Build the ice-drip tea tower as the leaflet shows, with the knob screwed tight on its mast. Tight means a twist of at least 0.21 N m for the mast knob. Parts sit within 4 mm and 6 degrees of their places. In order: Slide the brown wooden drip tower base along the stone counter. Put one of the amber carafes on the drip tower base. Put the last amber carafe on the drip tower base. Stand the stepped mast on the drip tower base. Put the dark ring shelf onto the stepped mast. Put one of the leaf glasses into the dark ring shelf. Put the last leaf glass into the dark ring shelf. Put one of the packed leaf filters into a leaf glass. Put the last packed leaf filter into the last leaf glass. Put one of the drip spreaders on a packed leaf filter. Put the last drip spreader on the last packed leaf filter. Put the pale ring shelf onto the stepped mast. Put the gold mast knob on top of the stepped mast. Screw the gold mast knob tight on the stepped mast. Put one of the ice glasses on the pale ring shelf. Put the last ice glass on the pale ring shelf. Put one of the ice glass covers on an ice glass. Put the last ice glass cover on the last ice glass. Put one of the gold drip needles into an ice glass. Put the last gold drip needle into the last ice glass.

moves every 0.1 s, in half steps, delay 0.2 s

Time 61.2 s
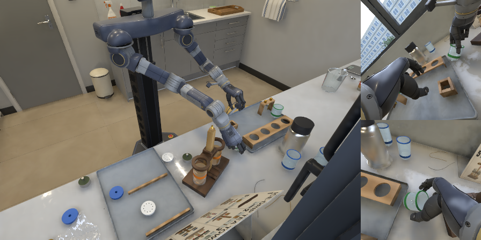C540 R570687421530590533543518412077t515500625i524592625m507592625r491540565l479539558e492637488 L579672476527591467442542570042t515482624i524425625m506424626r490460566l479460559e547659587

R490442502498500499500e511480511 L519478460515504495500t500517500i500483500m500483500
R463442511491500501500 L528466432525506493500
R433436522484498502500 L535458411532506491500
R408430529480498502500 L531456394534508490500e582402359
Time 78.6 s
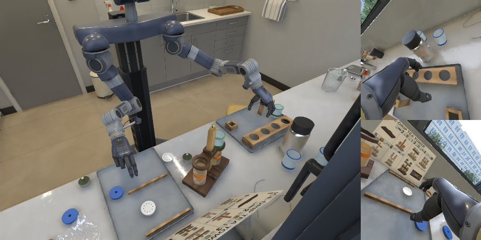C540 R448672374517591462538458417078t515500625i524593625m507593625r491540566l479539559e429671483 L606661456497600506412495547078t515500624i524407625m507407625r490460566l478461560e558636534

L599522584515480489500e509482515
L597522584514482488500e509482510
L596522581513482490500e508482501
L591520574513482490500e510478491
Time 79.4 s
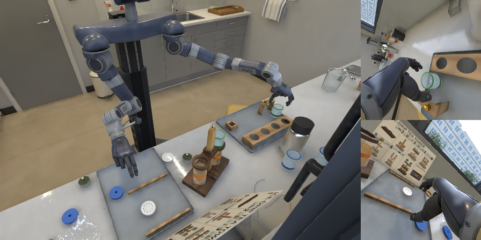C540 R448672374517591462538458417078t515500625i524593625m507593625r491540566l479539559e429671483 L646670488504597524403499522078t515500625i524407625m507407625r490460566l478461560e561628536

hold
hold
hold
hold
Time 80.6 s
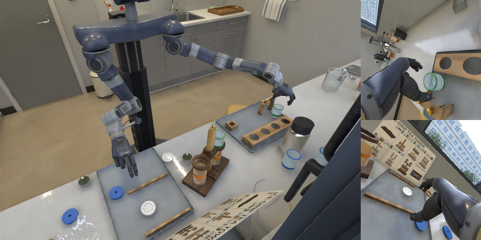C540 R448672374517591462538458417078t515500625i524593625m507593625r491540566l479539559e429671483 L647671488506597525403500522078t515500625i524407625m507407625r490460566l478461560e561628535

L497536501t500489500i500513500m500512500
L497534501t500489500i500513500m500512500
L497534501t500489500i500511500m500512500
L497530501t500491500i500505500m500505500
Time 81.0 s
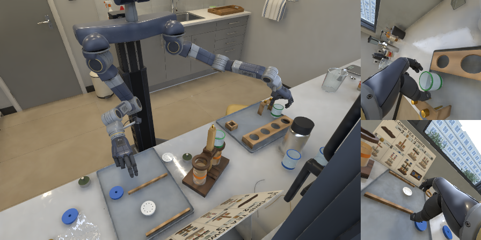C540 R448672374517591462538458417078t515500625i524593625m507593625r491540566l479539559e429671483 L647678488506597525402500522058t515491625i524418625m507417625r490460566l478461560e560631535

L496518500t500501500i500501500m499500500
Lt501492499i499503499m500503499r500500499l500500499
Lt502484498i499508499m500507498r500500497l501500497
Lt502478497i499510499m500510498
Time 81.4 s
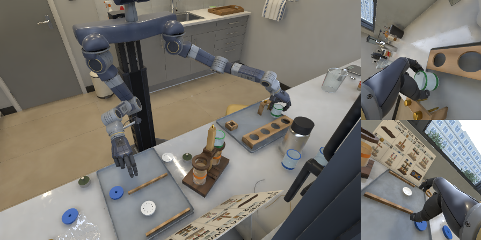C540 R448672374517591462538458417078t515500625i524593625m507593625r491540566l479539559e429671483 L647682488506597525403500522054t514490624i524421625m506420625r490460566l478461560e559633534

Li499511499r500500497l501499497
Lt502478497i499513499m500512498r500500497l501499497
L497496501r500500497
L497480501t502477497r500500497l500500498
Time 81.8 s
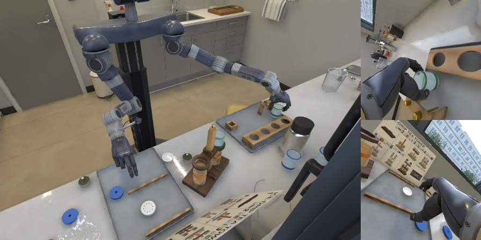C540 R448672374517591462538458417078t515500625i524593625m507593625r491540566l479539559e429671483 L647682488506597525403500522052t515488624i524421625m506421625r490460562l479460556e559633534

L497458501
L498424495498504495500r500499497l500500498e509478515
L496400490496510490500e510476524
L493380484493514484500e511472526
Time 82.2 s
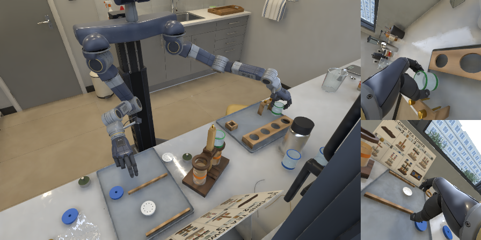C540 R448672374517591462538458417078t515500625i524593625m507593625r491540566l479539559e429671483 L647674487507597524403502523052t515489624i524422626m507422625r491460558l479460553e560631536

L494370482494516482500r499499499l500499499
L494366482494516482500
L494366482493514484500
L494366482493514484500r500499499l500499499e512452507
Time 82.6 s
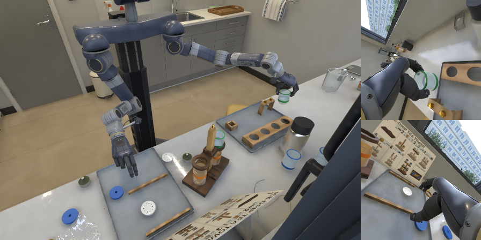C540 R448672374517591462538458417078t515500625i524593625m507593625r491540566l479539559e429671483 L647647483522596518407515534052t515489624i524422626m507422625r490458557l479459552e563624541

L494366482492516482500e512448507
L493368484492516482500e512446503
L493368484494516482500
L494368482494516482500
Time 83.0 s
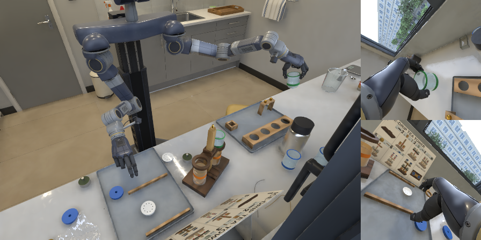C540 R448672374517591462538458417078t515500625i524593625m507593625r491540566l479539559e429670483 L647618479536593510415529543052t515489624i524422626m507422625r490458556l478458551e565613543

L494368482492516484500
L489368478492516484500e506442485
L479372472494516482500e501442483
L460388455495516485500e499448476
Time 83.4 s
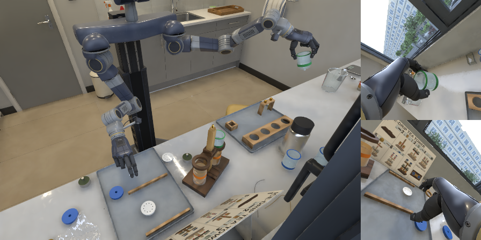C540 R448672374517591462538458417078t515500625i524593625m507593625r491540566l479539559e429670483 L646589474548588500425541551052t515489624i524422626m507422625r490458556l478458551e567601540

L439410438495516487500e499462471
L417440423495516491500e499474471
L405470415497514497500
L400488413501512498500
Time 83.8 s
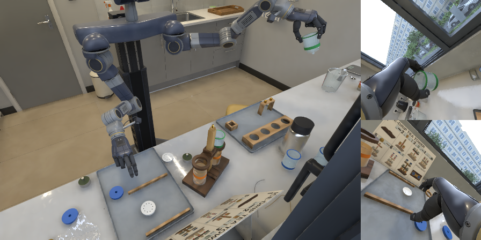C540 R448672374517591462538458417078t515500625i524593625m507593625r491540566l479539559e429670483 L634569461555583490436550558052t515489624i524422626m507422625r490458556l478458551e566592535

L400496413500510500500
L400498413500510500500e493490449
L397498414500512500500e490486450
L397496414500512500500e486482440
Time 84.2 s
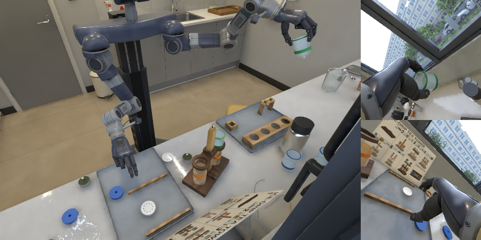C540 R448672374517591462538458417078t515500625i524593625m507593625r491540566l479539559e429670483 L613568442555582485441550563052t515489624i524422626m507422625r490458556l478458551e565591525

L398496412500512500500e482484434
L400498413500510500500e477486430
L400498413500510500500e471484428
L399498415500512500500e466484425
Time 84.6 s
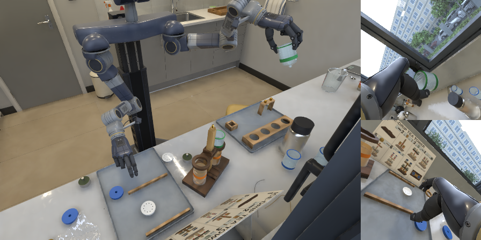C540 R448672374517591462538458417078t515500625i524593625m507593625r491540566l479539559e429671483 L590568422553582481447550568052t515489624i524422626m507422625r490458556l478458551e561587511

L397498414500512500500e460484425
L399496415500512500500e453482426
L400498413500512500500e444482425
L400498413498510499500e439488427
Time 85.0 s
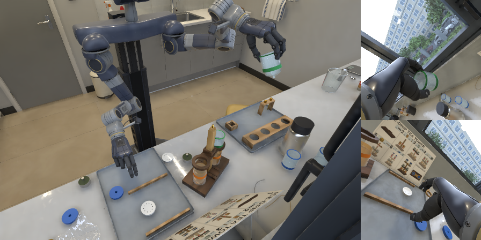C540 R448672374517591462538458417078t515500625i524593625m507593625r491540566l479539559e429670483 L571568405552583477452550572052t515489624i524422626m507422625r490458556l478458551e555584499

L399498415498512499500e432488429
L400506418500512500500e426490433
L403518421503512503500e422494437
L411546433508510506500e431508448
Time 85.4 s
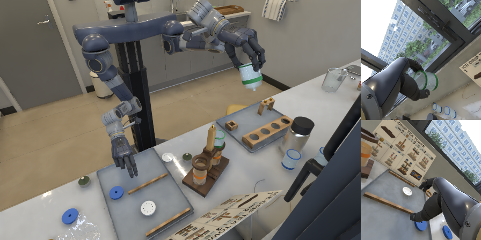C540 R448672374518591462538458417078t515500625i524593625m507593625r491540566l479539559e429671483 L546569384549583473459549577052t515489624i524422626m507422625r490458556l478458551e537580480

L423578451512510507500e448524457
L444604473518508509500e472542473
L464620492521506511500e489550480
L477626503522504514500e503554493
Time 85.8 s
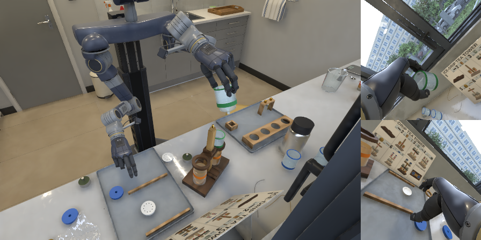C540 R448672374518591462537458417078t515500625i524593625m507593625r491540566l479539559e429671483 L529585372542588478462539584052t515489624i524422626m507422625r490458556l478458551e526584471

L479626509522504514500
L478626511522504514500
L477626508522504514500
L480624507523504512500
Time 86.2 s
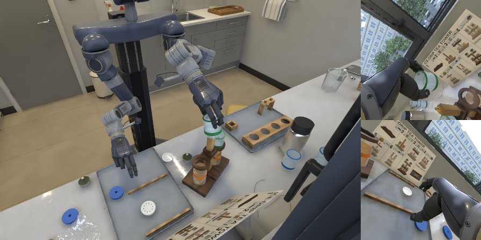C540 R448672374518591462538458417078t515500625i524593625m507593625r491540566l479539559e429671483 L523614373533594493462520590052t515489624i524422626m507422625r490458556l478458551e526597469

L482616508521504511500e487540495
L484590507516502509500
L491560507510500506500
L493530506505500504500
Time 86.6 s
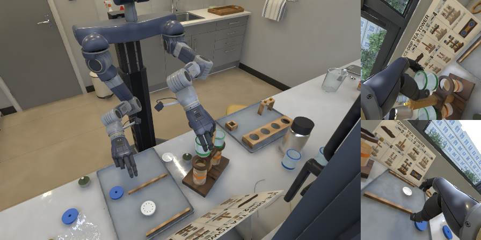C540 R448672374518591462538458417078t515500625i524593625m507593625r491540566l479539559e429671483 L519639375526596508463502593052t515489624i524422626m507422625r490458556l478458551e523606468

hold
hold
hold
hold
hold
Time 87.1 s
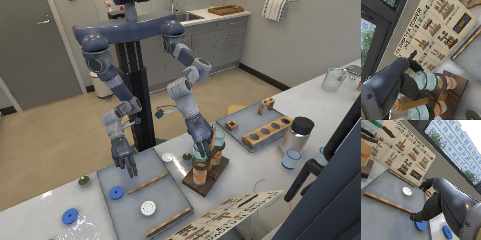C540 R448672374518591462538458417078t515500625i524593625m507593625r491540566l479539559e429671483 L518643375524597510463500593052t515489624i524422626m507422625r490458556l478458551e523608468

L502496505
hold
L502498505
hold
hold
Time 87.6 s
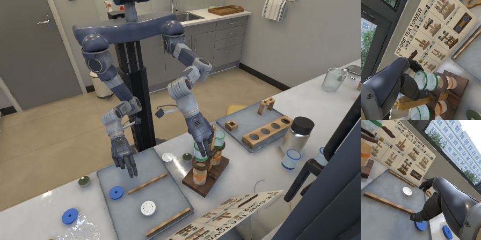C540 R448672374518591462538458417078t515500625i524593625m507593625r491540566l479539559e429671483 L519643376524597510463500593052t515489624i524422626m507422625r490458556l478458551e523608468

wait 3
L502510501501500503500
L502520501500500506500
L501524503
L501524503
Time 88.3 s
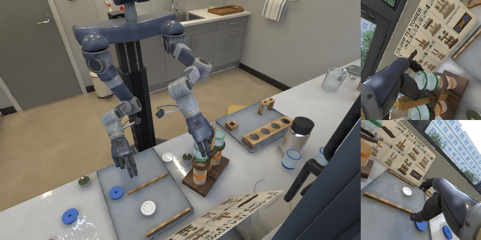C540 R448672374518591462538458417078t515500625i524593625m507593625r491540566l479539559e429671483 L519645375523597510463499593052t515489624i524422626m507422625r490458556l478458551e523609468

L501528503
L499532502
L499528502
L498518504
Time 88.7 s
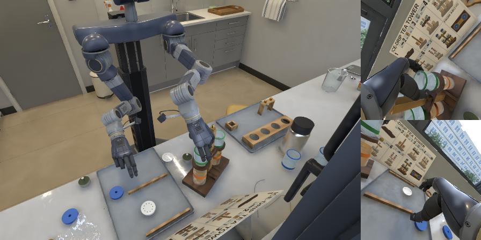C540 R448672374518591462538458417078t515500625i524593625m507593625r491540566l479539559e429671483 L519651375521597510463498593052t515489624i524422626m507422625r490458556l478458551e523613469

L500510504
hold
hold
hold
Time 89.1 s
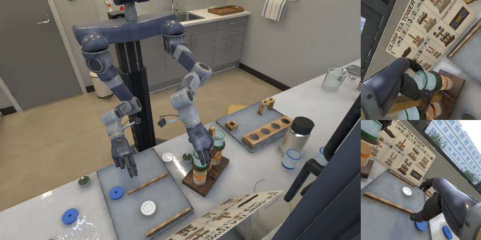C540 R448672374518591462538458417078t515500625i524593625m507593625r491540566l479539559e429671483 L519654375522597510463499593052t515489624i524422626m507422625r490458556l478458551e523614469

Ri499501500
Rt499497500i497505500m499488499
Rt500493500i495509500m498467484
Rt500490499i494510499m499456462
Rt500491498i494507498m501468458
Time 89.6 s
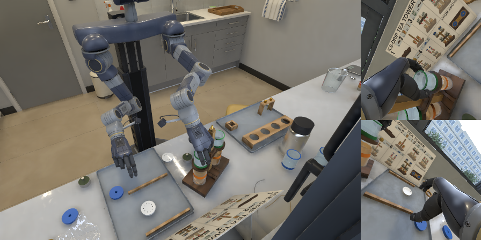C540 R448672374518591462538458417077t515498625i522597625m506584624r491540566l479539559e429671483 L519654375522597510463499593052t515489624i524422626m507422625r490458556l478458551e523614469

hold
hold
Rm500499494
Rm500500495
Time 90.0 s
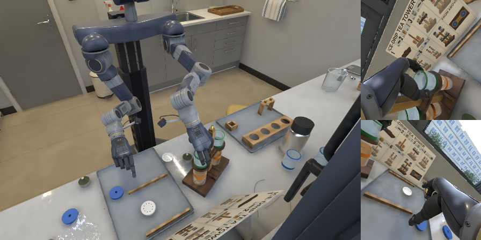C540 R448672374518591462538458417070t515488623i515603625m506544580r491540566l479539559e429671483 L519654375522597510463499593052t515489624i524422626m507422625r490458556l478458551e523614469

hold
Rm500500499
hold
hold
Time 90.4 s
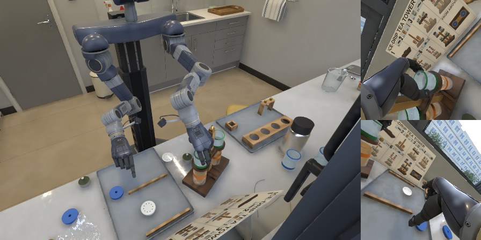C540 R448672374518591462538458417071t515488623i515602625m506544575r491540566l479539559e429671483 L519654375522597510463499593052t515489624i524422626m507422625r490458556l478458551e523614469

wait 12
R471502503506506502500t500514502i500492501 Lt501488499i499506499m500505499
R438508503514512504500t500518502i500488501 Lt500501500i500501500m500501500
R404512501520518504500t500515501 Lt500501500i500499500m500499500
R380516502526522506500t500511500i500496498e524488453 Lt500502500i500497500m500497500
R368518504527524507500t500512500i500494499e529484436 L500500504t500503500i500496500m500496500
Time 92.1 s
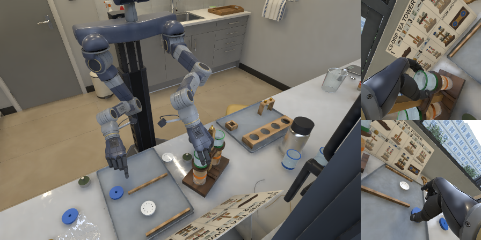C540 R435674374513594469531466411048t515504625i515590627m506544575r491540566l479539559e430670480 L519654375521597510463499593055t515491624i524421626m507421625r490458556l478458551e523614469

R368518506529526508500t500512500i500490500e523480423 L501492503t500507500i500491500m500491500r500501502l500501501
R368518504528526510500t500510500i500488500e514478415 L499458502i500491500m500491500r500503503l501503503
R376516503527524509500t500509500i500489500e501476414 L497426507t500503500r500501506l501502505
R401512504521518507500t500500499i500495500e495480429 L483422536499498502500r500501504l500501503
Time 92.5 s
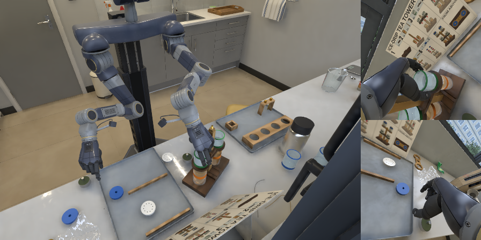C540 R406679376504599488514488402029t515517625i515580626m506544575r491540566l479539559e434666464 L519651375521597510463499593070t515497624i524412626m507412625r490459558l478460552e523613469

R431508504514512504500t500504499i500494499m500500499l500501500 L469434565498496504500r500500503l500500502
R466502503506506502500t500501500i500496500m500499500 L460436587498496506500r500500502l500500502e542496524
R490498502501502503500t500503500i500496500 L457432599497496507500r500500502e543490526
Rt500502500i500497500 L461442609497496507500r500500502l501500502e541498528
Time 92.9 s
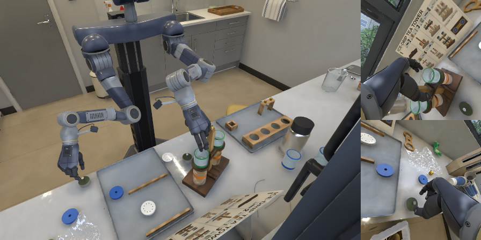C540 R390681377501600500505500400021t515522624i515572625m506543574r491540566l478539559e432663453 L513636387519598508461500592072t515497624i524410626m507410625r490460562l478461556e531610472

Rt501511498i501488498m500500498r500501498l501500499 L471466618497494507500r500500502e542516535
Rt500502500i500497500m500501500r499500500l501500500 L490506619499494508500r500500502l500500502e547540548
Rt500507498i500492498m500501498r500500499l500500499 L511542615499494508500e559548568
Rt499496501i499505501m500501501r500500501l500500501 L530572601499494508500l500500501e563550584
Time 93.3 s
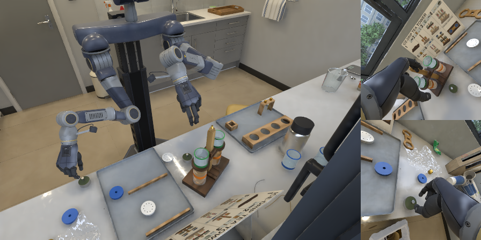C540 R390681377500600500505500400010t516529623i516564625m506543573r490540565l479539559e432663453 L507629411514599505458501591072t515497624i524410626m507410625r490460565l479461559e541613481

Rm500500501r500500501 L545588586499494508500e553560596
L560592570499494508500e542574608
L571590558499494508500e530574616
Ri500501500 L584586543497496507500
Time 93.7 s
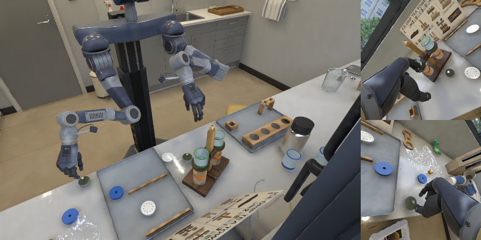C540 R390681377500600500505500400016t515525624i515568626m506544574r490540566l479539559e432663453 L517647430508600503454501589072t515497624i524410626m507410625r490460566l479461560e553627502

L594578528497496507500e498568610
L602570516498494506500e489554590
L598562508496496505500e489532569
L578546504497496503500
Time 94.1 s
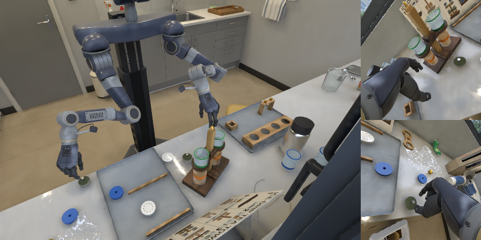C540 R390681377500600500505500400017t515525624i515569626m506544574r490540566l479539560e432663453 L537664436502600502451499587072t515497624i524410626m507410625r490460566l479461560e554641525

L552530504
L525514502
hold
hold
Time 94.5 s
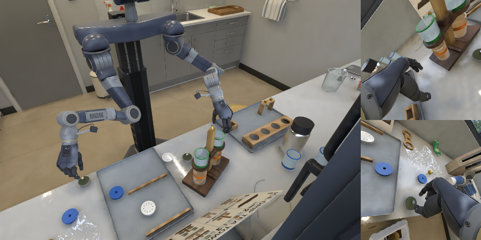C540 R390681377500600500505500400017t515525624i515569626m506544574r490540566l479539560e432663453 L550672436500600501449500586072t515497624i524410626m507410625r490460566l479461560e553644533

hold
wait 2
R497500501 L497500501
hold
L498500499499500502500
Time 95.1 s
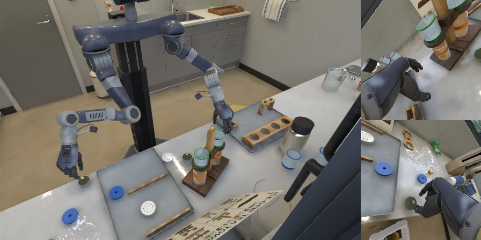C540 R390681377500600500505500400017t515525624i515569626m506544574r490540566l479539560e432663453 L550672436500600500449500586072t515497624i524410626m507410625r490460566l479461560e553644533

L498498499
hold
hold
hold
hold
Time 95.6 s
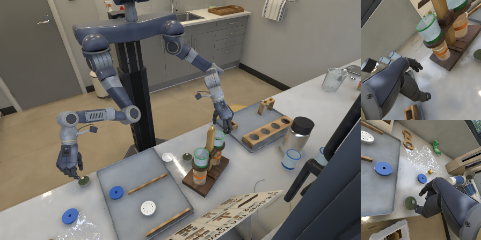C540 R390681377500600500505500400017t515525624i515569626m506544574r490540566l479539560e432663453 L550672436500600500449500586072t515497624i524410626m507410625r490460566l479461560e553644532

hold
R500520500
R500540500t501504500i500495500
R499544502t501505500
R499538502t500505500i500494500
R499522502t500504500i500494500
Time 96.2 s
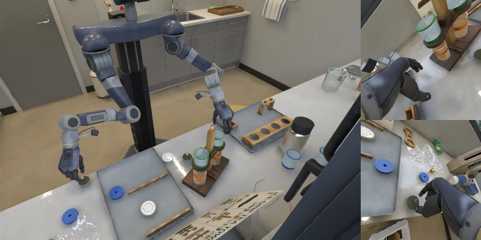C540 R390688377500600500505500400012t515528624i515565626m506543574r490540566l479539560e431665457 L550672436500600500449500586072t515497624i524410626m507410625r490460566l479461560e553644532

R499508502t500504500i501494500
Rt500504500i501494500
Rt500504500i501494500
Rt500504500i500495500
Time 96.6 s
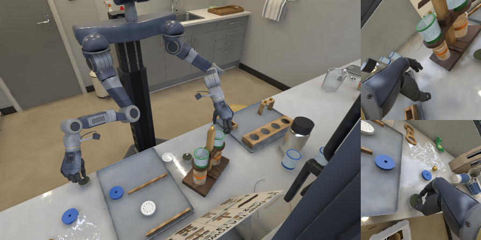C540 R390691376500600500505500400003t515533624i516559626m506543574r490540566l479539560e430666459 L550672436500600500449500586072t515497624i524410626m507410625r490460566l479461560e553644532

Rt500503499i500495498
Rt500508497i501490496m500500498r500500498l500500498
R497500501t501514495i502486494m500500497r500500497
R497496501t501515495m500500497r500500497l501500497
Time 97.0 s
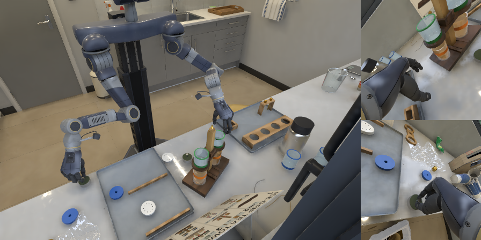C540 R390691377500600500505500400001t515533624i516556626m506544574r490540565l479539559e430666459 L550672436500600500449500586072t515497624i524410626m507410625r490460566l479461560e553644532

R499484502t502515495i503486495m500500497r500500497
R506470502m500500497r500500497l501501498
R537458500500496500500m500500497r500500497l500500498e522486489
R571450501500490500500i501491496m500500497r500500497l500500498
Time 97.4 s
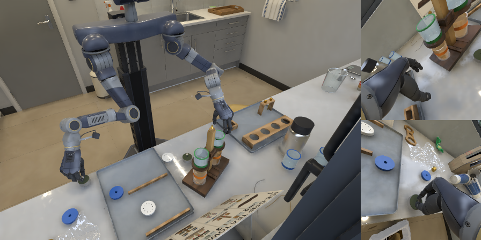C540 R390688377500600500505500400000t516540622i518550624m506544569r490540561l479540556e430666457 L550672436500600500449500586072t515497624i524410626m507410625r490460566l479461560e553644532

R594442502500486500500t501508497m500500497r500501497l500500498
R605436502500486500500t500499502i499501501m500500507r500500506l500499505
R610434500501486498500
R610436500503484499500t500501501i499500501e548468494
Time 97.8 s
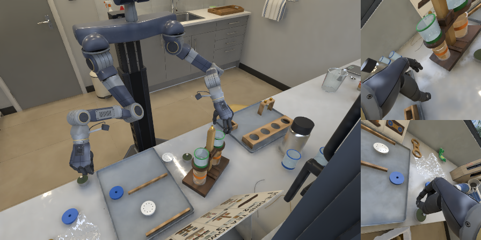C540 R410676376499600500514500401000t515539623i518551624m506543568r490540560l479539555e437663458 L550672436500600500449500586072t515497624i524410626m507410625r490460566l479461560e553644532

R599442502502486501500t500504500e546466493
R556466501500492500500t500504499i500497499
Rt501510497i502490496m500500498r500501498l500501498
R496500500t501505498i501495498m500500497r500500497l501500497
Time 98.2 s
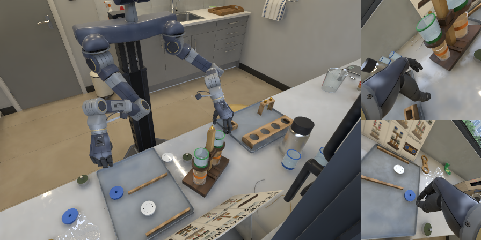C540 R429664376499600500523500403000t515540624i517552626m506544574r490540566l479539559e446657458 L550672436500600500449500586072t515497624i524410626m507410625r490460566l479461560e553644532

Rl501500498
R473510502500504500500t501500500i499500500
R445522501500508500500t500491500i499510501m500500501r500500502l500500502
R413536501498510499500t500485500i498519501m500500503
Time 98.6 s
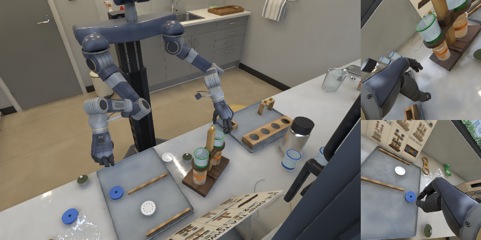C540 R427665376499600500522501402000t515540624i517552625m506544571r491540563l479539557e445657457 L550672436500600500449500586072t515497624i524410626m507410625r490460566l479461560e553644532

R386546503498514499500t500486500i499515500
R376550503498516499500r500500502l500500501e463518489
R380550502498516499500e467512484
R406540502499514502500
